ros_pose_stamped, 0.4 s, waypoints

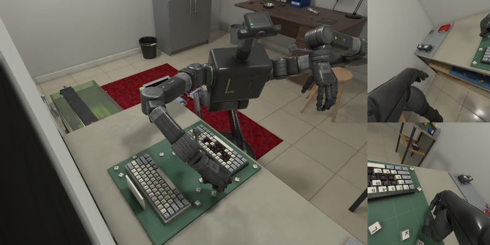R 647 -235 39, -1 0 -100, 33 94 0, 8, tips 18 30 106, 18 64 108, 7 43 75, -10 40 66, -21 39 59. L 458 171 243, 0 0 -100, -100 0 0, 96, tips 15 12 123, 21 -106 124, 4 -106 125, -13 -107 122, -28 -104 102. Base. Camera 1112 -401 754, -75 9 -65, 13 99 -2
right_pose: {position: {x: 0.6466, y: -0.2350, z: 0.0385}, orientation: {x: -0.169, y: -0.986, z: 0.000, w: 0.003}}
right_gripper: {position: 0.0084}
right_thumb: {thumb_x: 0.0176, thumb_y: 0.0303, thumb_z: 0.1065}
right_index: {index_x: 0.0178, index_y: 0.0641, index_z: 0.1076}
right_middle: {middle_x: 0.0066, middle_y: 0.0432, middle_z: 0.0746}
right_ring: {ring_x: -0.0099, ring_y: 0.0402, ring_z: 0.0660}
right_little: {little_x: -0.0213, little_y: 0.0391, little_z: 0.0594}
left_pose: {position: {x: 0.4577, y: 0.1712, z: 0.2435}, orientation: {x: -0.708, y: 0.706, z: -0.001, w: 0.001}}
left_gripper: {position: 0.0960}
left_thumb: {thumb_x: 0.0151, thumb_y: 0.0120, thumb_z: 0.1231}
left_index: {index_x: 0.0211, index_y: -0.1057, index_z: 0.1242}
left_middle: {middle_x: 0.0040, middle_y: -0.1062, middle_z: 0.1253}
left_ring: {ring_x: -0.0125, ring_y: -0.1069, ring_z: 0.1215}
left_little: {little_x: -0.0281, little_y: -0.1044, little_z: 0.1022}
base: {forward: 0.0000, left: 0.0000, turn_left: 0.000}

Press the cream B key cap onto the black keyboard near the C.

right_pose: {position: {x: 0.6667, y: -0.2457, z: 0.0350}, orientation: {x: -0.120, y: -0.993, z: 0.002, w: 0.001}}
right_thumb: {thumb_x: 0.0177, thumb_y: 0.0302, thumb_z: 0.1065}
right_index: {index_x: 0.0180, index_y: 0.0639, index_z: 0.1075}
right_middle: {middle_x: 0.0066, middle_y: 0.0432, middle_z: 0.0747}
right_ring: {ring_x: -0.0100, ring_y: 0.0402, ring_z: 0.0661}
right_little: {little_x: -0.0210, little_y: 0.0391, little_z: 0.0595}
left_pose: {position: {x: 0.4578, y: 0.1712, z: 0.2436}, orientation: {x: -0.708, y: 0.706, z: -0.001, w: 0.002}}
base: {forward: -0.0001, left: 0.0002, turn_left: 0.000}
